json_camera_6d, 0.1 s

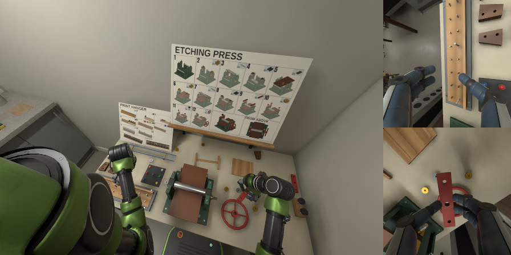R 276 328 714, 3 66 75, 65 56 -51, 19, tips 0 -18 144, 12 18 146, -12 18 146. L -369 275 760, -39 83 40, 33 -28 90, 43, tips 0 31 145, 12 -30 146, -12 -30 146. Base. Camera 1776, 0 -64 -77
{"right": {"position": [0.276, 0.328, 0.714], "rotation": [0.758, -0.506, 0.412, 0.652, 0.558, -0.514], "gripper": 0.019, "thumb": [0.000, -0.018, 0.144], "index": [0.012, 0.018, 0.146], "middle": [-0.012, 0.018, 0.146]}, "left": {"position": [-0.369, 0.275, 0.760], "rotation": [-0.860, -0.483, 0.167, 0.332, -0.280, 0.901], "gripper": 0.043, "thumb": [0.000, 0.031, 0.145], "index": [0.012, -0.030, 0.146], "middle": [-0.012, -0.030, 0.146]}, "base": [0.000, 0.000, 0.000]}

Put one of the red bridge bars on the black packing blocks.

{"right": {"position": [0.198, 0.306, 0.682], "rotation": [0.548, -0.642, 0.535, 0.836, 0.401, -0.375], "gripper": 0.004, "thumb": [0.000, -0.006, 0.140], "index": [0.012, 0.008, 0.143], "middle": [-0.012, 0.008, 0.143]}, "left": {"position": [-0.369, 0.275, 0.760], "rotation": [-0.860, -0.482, 0.167, 0.332, -0.280, 0.901], "gripper": 0.044, "thumb": [0.000, 0.030, 0.145], "index": [0.012, -0.030, 0.146], "middle": [-0.012, -0.030, 0.146]}, "base": [0.000, 0.000, 0.000]}
